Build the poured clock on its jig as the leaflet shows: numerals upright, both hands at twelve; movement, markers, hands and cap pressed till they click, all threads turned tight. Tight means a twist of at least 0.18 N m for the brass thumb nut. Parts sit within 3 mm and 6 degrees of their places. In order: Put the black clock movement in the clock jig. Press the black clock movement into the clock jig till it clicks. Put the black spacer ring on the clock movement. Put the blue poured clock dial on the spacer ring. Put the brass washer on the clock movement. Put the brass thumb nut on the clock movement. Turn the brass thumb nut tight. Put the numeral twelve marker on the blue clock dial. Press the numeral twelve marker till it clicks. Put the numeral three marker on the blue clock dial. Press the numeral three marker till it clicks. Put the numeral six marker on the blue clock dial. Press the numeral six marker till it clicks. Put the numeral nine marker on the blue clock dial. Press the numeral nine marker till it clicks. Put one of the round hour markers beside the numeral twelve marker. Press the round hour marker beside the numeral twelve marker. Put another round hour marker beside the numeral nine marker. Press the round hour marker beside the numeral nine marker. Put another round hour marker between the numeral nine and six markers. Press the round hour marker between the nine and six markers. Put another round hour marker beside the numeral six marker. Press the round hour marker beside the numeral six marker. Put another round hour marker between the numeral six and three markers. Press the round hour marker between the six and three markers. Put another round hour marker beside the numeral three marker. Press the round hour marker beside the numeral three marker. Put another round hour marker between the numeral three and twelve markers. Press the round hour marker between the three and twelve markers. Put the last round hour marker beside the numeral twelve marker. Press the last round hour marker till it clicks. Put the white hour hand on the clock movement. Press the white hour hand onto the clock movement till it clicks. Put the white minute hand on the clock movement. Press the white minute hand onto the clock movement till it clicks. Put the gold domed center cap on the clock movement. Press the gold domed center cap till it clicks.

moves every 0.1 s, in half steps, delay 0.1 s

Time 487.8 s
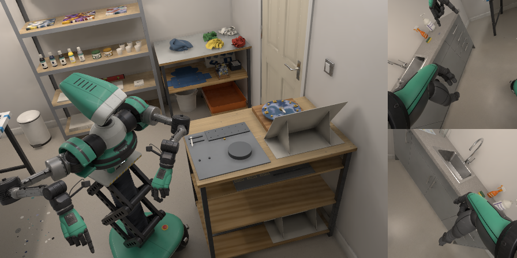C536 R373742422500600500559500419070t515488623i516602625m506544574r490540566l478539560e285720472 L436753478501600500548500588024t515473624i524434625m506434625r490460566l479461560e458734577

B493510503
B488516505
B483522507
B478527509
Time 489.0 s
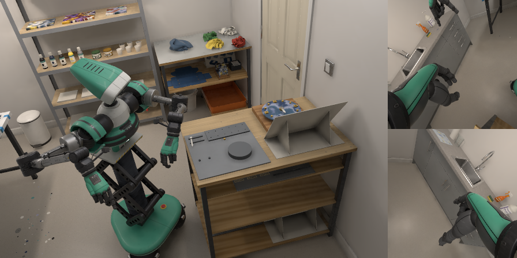C536 R383742472499600500566500425070t515488623i516602625m506544574r490540566l478539560e289720511 L440754534500600500540500591024t515473624i524434625m506434625r490460566l479461560e453734630

B462548515
B464546515
B465544515
B467541514
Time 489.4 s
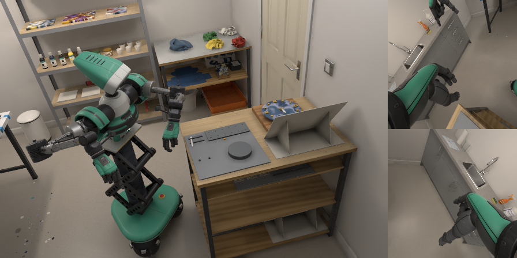C536 R386742499499600499569500428070t515488623i516602625m506544574r490540566l478539560e290720533 L440753563500600499536501593024t515473624i524434625m506434625r490460566l479461560e448734659

B470538512
B474534511
B477529510
B481524508
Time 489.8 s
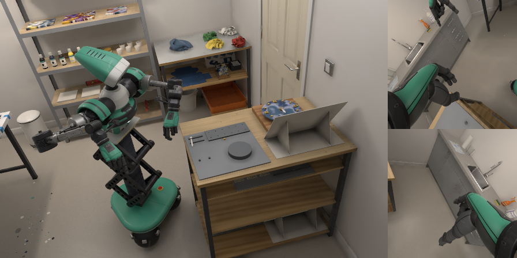C536 R387742519499600499572500430070t515488623i516602625m506544574r490540566l478539560e290720551 L439753585500600499533501594024t515473624i524434625m506434625r490460566l479461560e443734683

B485519506
B490513504
B495507502
B498504500
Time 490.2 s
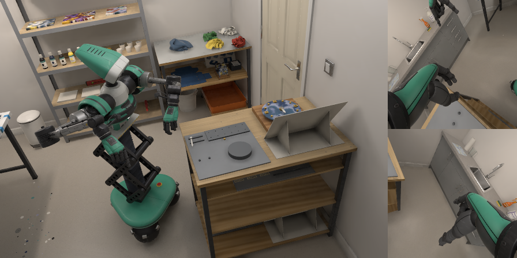C536 R387742529500600499573500432070t515488623i516602625m506544574r490540566l478539560e289720560 L438753596500600499531501595024t515473624i524434625m506434625r490460566l479461560e440734695

B499505496
B498510491
B497517486
B495524481
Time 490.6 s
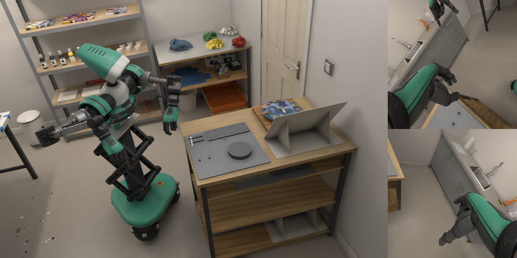C536 R385743530499600500572500430070t515488623i516602625m506544574r490540566l478539560e288720564 L437754596500600500533500594024t515473624i524434625m506434625r490460566l479461560e441734697

B494529476
B493534472
B493539468
B492545464
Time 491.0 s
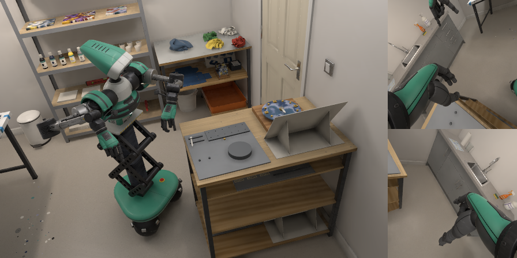C536 R377742541499600500567500425070t515488623i516602625m506544574r490540566l478539560e284720579 L434754603500600500540500592024t515473624i524434625m506434625r490460566l479461560e444734702

B491549461
B491553458
B491556455
B490559453
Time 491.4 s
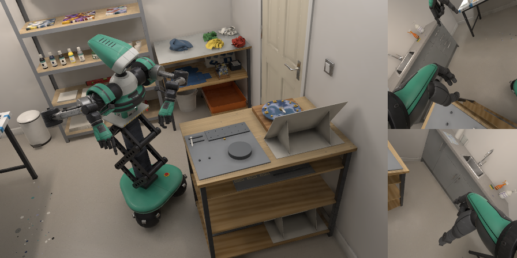C536 R366742558500600500557500418070t515488623i516602625m506544574r490540566l478539560e278720606 L430754613500600500550500586024t515473624i524434625m506434625r490460566l479461560e452734710

B489561451
B489563449
B489564448
B489564449
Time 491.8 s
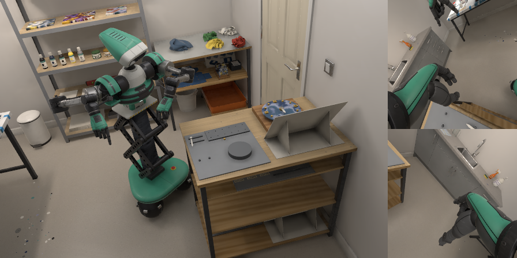C536 R355742581499600500545500411070t515488623i516602625m506544574r490540566l478539560e275720641 L427754626500600500562500578024t515473624i524434625m506434625r490460566l479461560e462734719

B490564449
B490563449
B490562450
B489559452
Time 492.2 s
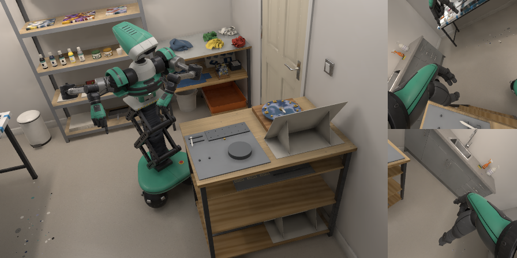C536 R349742606499600500531500405070t515488623i516602625m506544574r490540566l478539560e278720677 L426754640500600500573500568024t515473624i524434625m506434625r490460566l479461560e474734726

B490557454
B490554457
B491551460
B492546463
